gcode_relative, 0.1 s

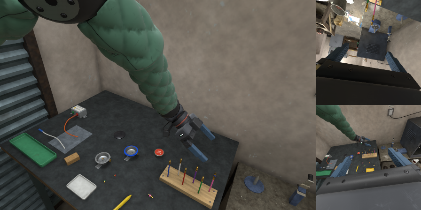R 636 -121 560, 53 78 -34, 83 -55 5, 110. L 903 286 256, 69 -44 -57, 55 84 0, 110. Camera 648 -154 727, 12 83 -54, 99 -11 6

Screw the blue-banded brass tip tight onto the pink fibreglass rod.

M2
